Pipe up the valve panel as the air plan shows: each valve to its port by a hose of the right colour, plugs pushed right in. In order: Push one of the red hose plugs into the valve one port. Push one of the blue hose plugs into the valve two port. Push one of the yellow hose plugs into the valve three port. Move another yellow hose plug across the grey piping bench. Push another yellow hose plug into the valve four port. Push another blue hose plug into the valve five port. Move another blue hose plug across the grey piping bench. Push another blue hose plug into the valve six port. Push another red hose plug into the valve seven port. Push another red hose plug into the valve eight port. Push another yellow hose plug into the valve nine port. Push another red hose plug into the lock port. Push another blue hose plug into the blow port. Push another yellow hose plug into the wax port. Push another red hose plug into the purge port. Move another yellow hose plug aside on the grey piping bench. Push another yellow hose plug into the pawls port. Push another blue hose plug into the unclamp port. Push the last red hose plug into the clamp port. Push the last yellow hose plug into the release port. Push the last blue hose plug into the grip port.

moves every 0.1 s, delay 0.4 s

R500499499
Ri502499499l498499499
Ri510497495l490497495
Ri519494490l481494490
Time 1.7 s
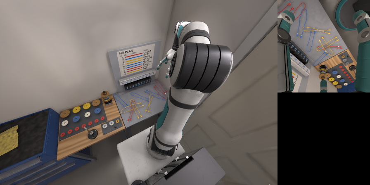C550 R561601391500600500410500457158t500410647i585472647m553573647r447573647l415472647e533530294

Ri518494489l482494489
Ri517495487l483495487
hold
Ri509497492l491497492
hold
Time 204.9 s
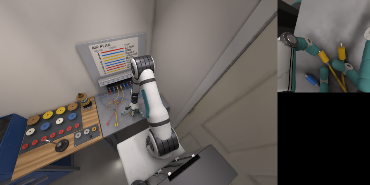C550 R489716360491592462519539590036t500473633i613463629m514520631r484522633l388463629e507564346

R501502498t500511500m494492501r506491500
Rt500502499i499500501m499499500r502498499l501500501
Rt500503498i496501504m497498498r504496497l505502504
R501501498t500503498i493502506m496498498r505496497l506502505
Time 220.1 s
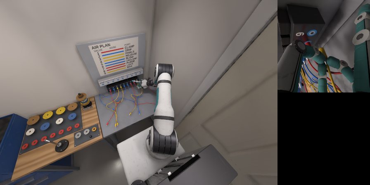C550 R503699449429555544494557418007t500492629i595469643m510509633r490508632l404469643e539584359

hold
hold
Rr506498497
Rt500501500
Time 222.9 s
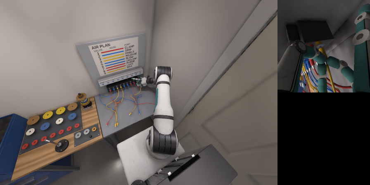C550 R501697457426552543494558419006t500493629i595469643m510510633r490508633l404469643e539590361

R496498507
R495497508t500501500
R496497507
R496496508
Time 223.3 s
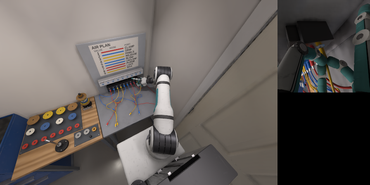C550 R501697457426552542494558418003t500496627i595469643m509509632r490507632l404469643e539590362

R496497508
hold
hold
R498497503t500499501m494494495r508495495l496499497
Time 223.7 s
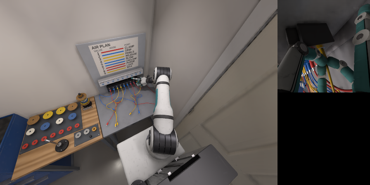C550 R500697459426552542494557418004t500497627i595469643m509509632r489508632l404469643e538591362

R499497499t500498502m494495496r508496496
R500497497t500497503m495496497r507497497
R502497495r506498497
R503497493m495497497
R503498492i505499496r506499497
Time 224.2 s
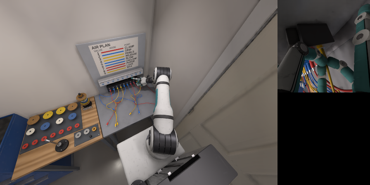C550 R501697458426552542493557418004t500496627i595469643m509509632r489508632l405469643e538591362

R503498492t500499501i506498496l494498496
R503498494i507498495m495498498r505500498
Rl494497495
R502499496i506498496l495498496
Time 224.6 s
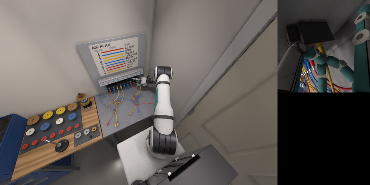C550 R501697456426551543493558419004t500494630i595469643m509508633r491506632l405470643e539589360

Rr504500498l495498496
Ri505498496
hold
Ri502499498l495498496
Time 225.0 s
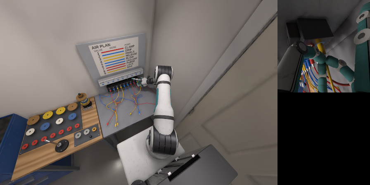C550 R502696455426551543493558419003t500493630i597468642m509507633r492506632l402468641e540588360

hold
hold
Rl495499496
Ri505499496
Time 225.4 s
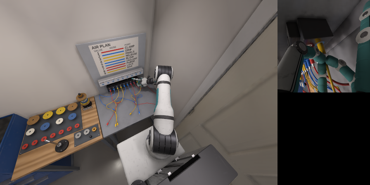C550 R502696455426551543493558419002t500493630i600467640m509506633r492505632l401468641e540588360

hold
hold
Rl495498496
hold
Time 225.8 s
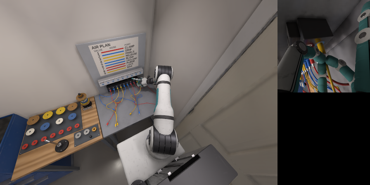C550 R502696455426551543493558419002t500493630i599467640m509506633r492505632l401468641e540588360

hold
R503498495l498499498
R504497493t500497501i506498495m498502498r502503499
R507496490t500489502i506498496m502509499r497509500l490497492
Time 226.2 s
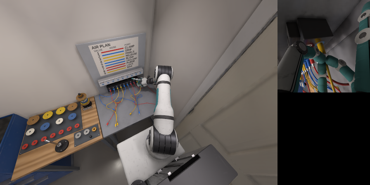C550 R502696455426551543493558419002t500493630i599468640m509506633r492505632l401468640e540588360

R509495487t500484502i512496490m505513499r494513500l489497492
R512493483t500487501i509497492m505512500r494512500
R514492480499500499500r496508500l495498496
R517490474493499497500i505498496l496498496
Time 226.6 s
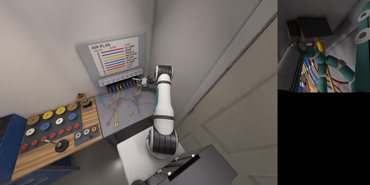C550 R503696453426551543493558419005t500491631i600468640m509507633r492507632l402468641e540586359

R521489469487498495500m501501500r499501500l496498496
R523490466482496490500
R524495465479495486500l496499496
R524502468479496482500
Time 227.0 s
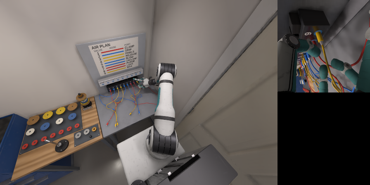C550 R508693446426553542494556418032t500476632i609465632m514519633r486519632l392465633e543579356

R522510472480497480500
R518518481483497479500l497499498
R514525491487497481500
R509526498491497485500l497499497
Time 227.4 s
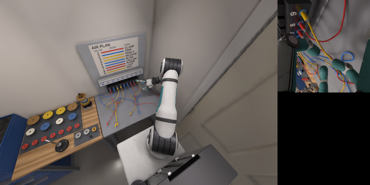C550 R517691432433570524503536407033t500476632i613463629m515520633r485520632l391464632e544571351

R505523502495498489500
R502517503497499492500
R500513502498499495500
R499509501
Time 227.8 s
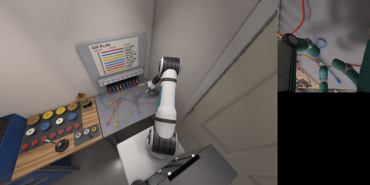C550 R526701423457590499514506401033t500476632i613463629m515520633r485520632l389464631e541573353

R498505499
R492502495
R485500491
R482499489
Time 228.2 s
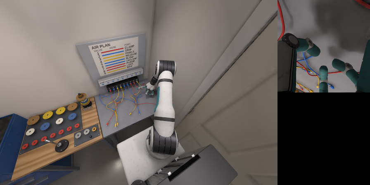C550 R527708424466594494516500401033t500476632i613463629m515520633r485520632l388463630e539577356

R482499488
R482499489
R482498489
R483499488
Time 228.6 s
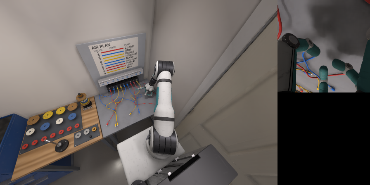C550 R523710422467594494516500401033t500476632i613463629m515520633r485520632l388463629e536576356

R484498490
R490492494
R497486497
R500483499
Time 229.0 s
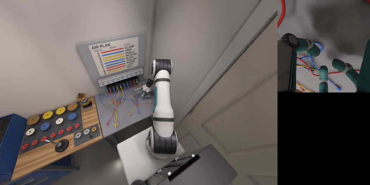C550 R515710417467594494516500401033t500476632i613463629m515520633r485520632l388463629e532573354

R500482500
R500489499
hold
hold
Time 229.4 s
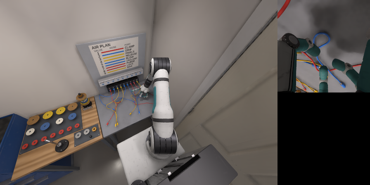C550 R511706416467594494516500401033t500476632i613463629m515520633r485520632l388463629e530569352

hold
R506501498
R512502497
R519504497
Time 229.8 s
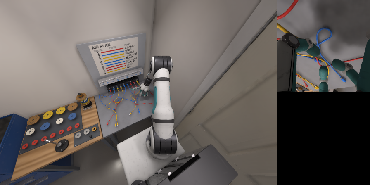C550 R511702416467594494516500401033t500476632i613463629m515520633r485520632l388463629e530567351

R525506496
R525506496
R520506497
R512507499
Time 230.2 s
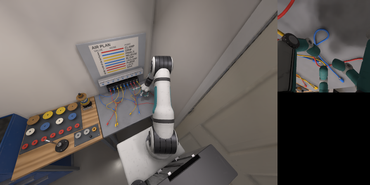C550 R515703415467594494516500401033t500476632i613463629m515520633r485520632l388463629e533568351

R505509500
R501508500
R498504500
R491501496
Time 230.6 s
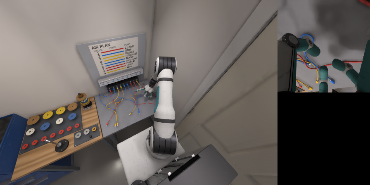C550 R523706414466594494516500401033t500476632i613463629m515520633r485520632l388463629e537569352

R484500492
R481499490
R481499489
R481499490
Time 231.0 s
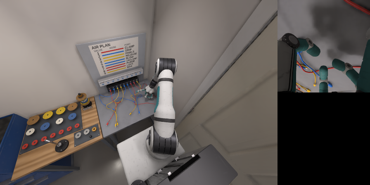C550 R524709414466594494516500401033t500476632i613463629m515520633r485520632l388463629e537572353

R482498490
R489492494
R497486498
R501482499
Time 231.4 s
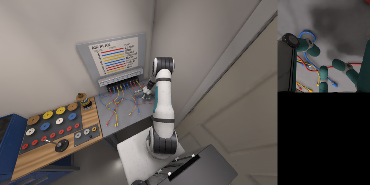C550 R516710410467594494516500401033t500476632i613463629m515520633r485520632l388463629e532569352

R501483498
R500489499
hold
hold
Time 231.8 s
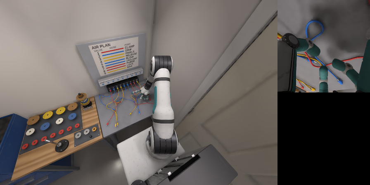C550 R512706409467594494516500401033t500476632i613463629m515520633r485520632l388463629e531565349

hold
R504496500502494500500
R508492500504486500500
R511490501507477501500
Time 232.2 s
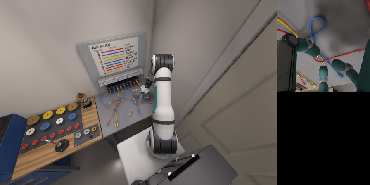C550 R512702409467594494516500401033t500476632i613463629m515520633r485520632l388463629e531564348

R512490501508469501500
R512491501508464500500
R511492502508463501500
R510493502507463501500
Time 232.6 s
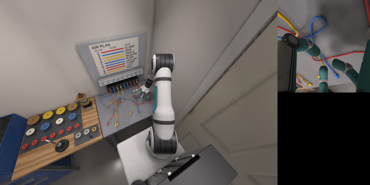C550 R514700409467594493531504405033t500476632i613463629m515520633r485520632l388463629e532563347

R510495500507463501500
R509495501506462502500
R510496501505462502500
R510497501505462502500
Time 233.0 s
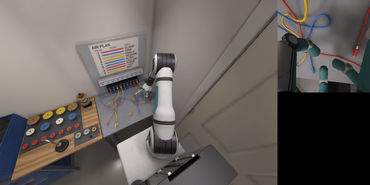C550 R519696410471595488576515437033t500476632i613463629m515520633r485520632l388463629e533563347

R509498501504462503500
R509499501503462503500
R510500501502462503500
R510501501501462503500
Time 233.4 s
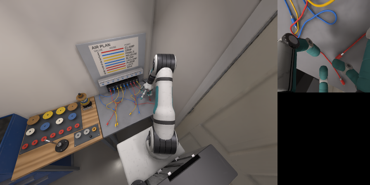C550 R524695410478596482597521491033t500476632i613463629m515520633r485520632l388463629e533564348

R510502502500463504500
R509504501499463505500
R510504501499462505500
R510505501498462505500
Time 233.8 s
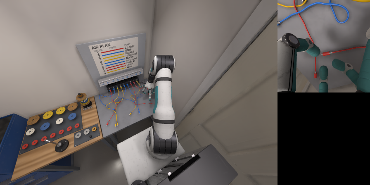C550 R528695411486596475584525548033t500476632i613463629m515520633r485520632l388463629e533567351

R510506501496463505500
R511510501495464505500
R510512501495467506500
R506512500496478504500
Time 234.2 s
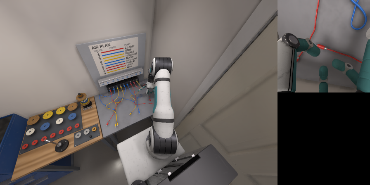C550 R533697411495595468542531586033t500476632i613463629m515520633r485520632l388463629e532572354

R503511499498489502500
R501506499499495501500
hold
R500499499
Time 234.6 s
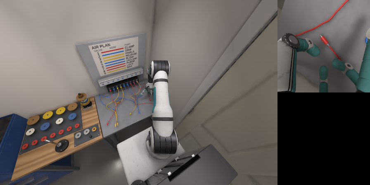C550 R537702412505592461491539592033t500476632i613463629m515520633r485520632l388463629e531580357

hold
R500500499
R499504495500501500500
R498508491
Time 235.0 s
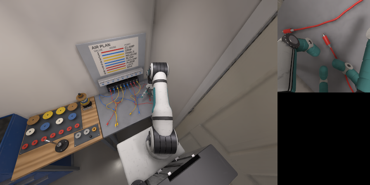C550 R538704412507592460485540590033t500476632i613463629m515520633r485520632l388463629e531581358

R497513487500503500500
R496515484500505500500
R497515486501504500500
R498512490501503500500
R499510494
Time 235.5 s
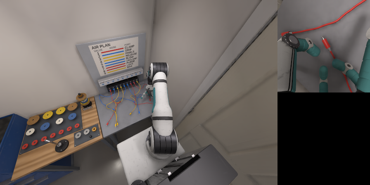C550 R537708409506592460487540591033t500476632i613463629m515520633r485520632l388463629e531582358

R500509497
R500506499
R500503500
R500501499
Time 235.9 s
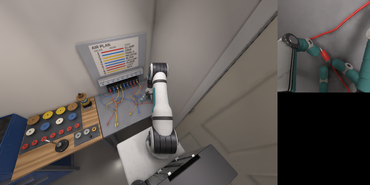C550 R536714404504592460491540591033t500476632i613463629m515520633r485520632l388463629e531583359

Rr501500501
Rm500501501r501501501
hold
Rt500501500m499500500r501499500
Rt500505500m497497500r503496500
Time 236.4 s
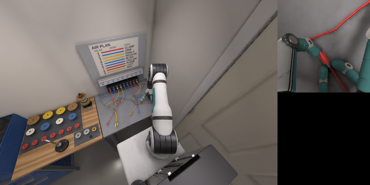C550 R536716405504592461491539592032t500476632i613463629m515519632r485519632l388463629e531584360

Rt500508500m495494500r505494500
Rt500510500m493492500r506492500
Rt500500499m499500499r501499499
Rt500501498i496501503m499499498r502498498l504501503
Ri494502505m499499498l506502505
Rt500503499i494502505m498498499l506502505
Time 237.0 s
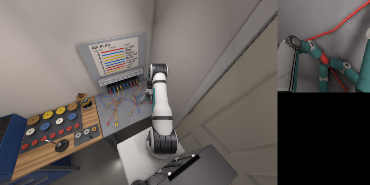C550 R536716404504592461491539591018t500484632i613463629m511514633r489514633l388463629e531584360

Ri494502505r502499499l506502505
Ri494502505l506502505
Ri494502504l506502504
R500500499i494502504l506502504
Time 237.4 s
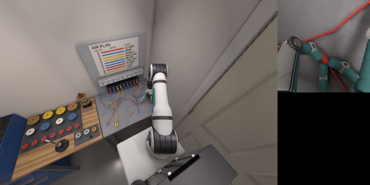C550 R536716404504592461491540591017t500484631i609464633m511513632r490512632l392465633e531584360

Ri494502504l506502504
Ri494502504l506502504
R500500499i495502503
hold
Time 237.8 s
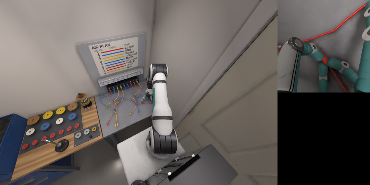C550 R536717404504592460491540591015t500486630i600467639m511513632r490512632l400467639e531584360

Ri498501501
R501497499
R501493499
R500490499
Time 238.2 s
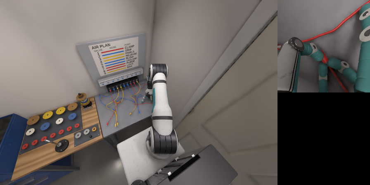C550 R536717404504592461491540591015t500486630i594469642m511512631r489512632l405469643e531584360

R500488499
R500485499
R500482499
R500481499
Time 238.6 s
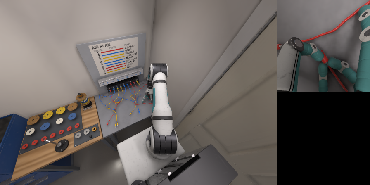C550 R536714404504592461491540591015t500486630i594470643m511512631r489512632l406469643e531583359

R500483499
R500489499
hold
hold
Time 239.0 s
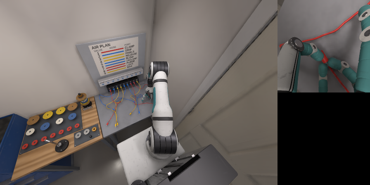C550 R536707404504592461491539591015t500486630i594470643m511512631r489512632l406469643e531578357

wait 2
R496496501501503500500t500502499i499500501m497498498r503498498l501501500
R490492504502506501500i497501501l502501501
R484488507504513502500t500502499i497501502r504497498l503501501
R479486508505520504500i497501501m496498498l503501502
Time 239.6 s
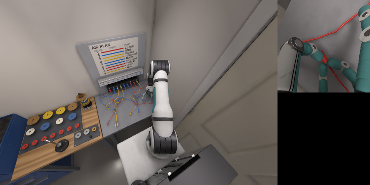C550 R536705404504592460491540591015t500486630i594470643m511512631r489512632l406469643e531576356

R478485508505526505500t500501500l503501501
R480485509504531506500
R481486508502533506500
R482487508501533507500
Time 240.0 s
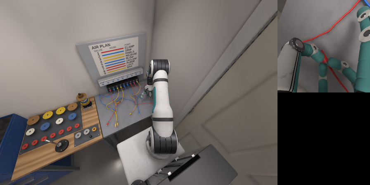C550 R530701407496593465505536593012t500488629i591470644m511511631r490511631l408470644e531573354

R483488506499534508500
R484488506497534508500
R484489506496533508500i499500501
R484489506495533508500
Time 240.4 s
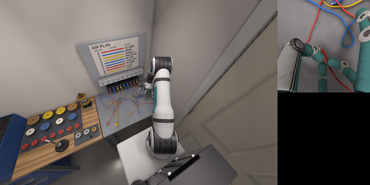C550 R520695412475594476544533583011t500488629i590471645m511511631r490510631l411471645e532568351

R485490505494533508500t500501500m496498498r504498498
R485489505493533509500
R485489505491532509500
R484489505490532510500
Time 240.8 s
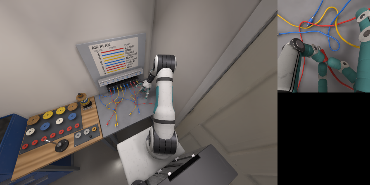C550 R512690416455589490575543549011t500488629i589471645m510511631r490510631l411471645e534564348

R483489505490531510500
R483490505490531510500
R483489505489530511500
R483488505488530511500
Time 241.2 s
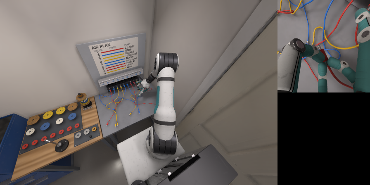C550 R506686419444583504583556508010t500489629i589471646m510511632r490509631l411471645e535561346

R482487506488529511500
R480487506488528512500
R478486507488527513500
R477485508488526513500
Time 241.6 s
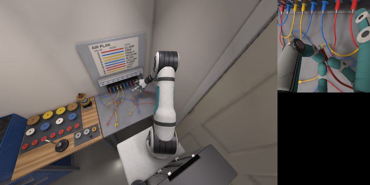C550 R497681423437574522561565455010t500489629i589471646m510511632r490509631l411471645e532557342

R477485510489524512500
R477487512491520511500
R480490514494514509500
R486494515497509507500
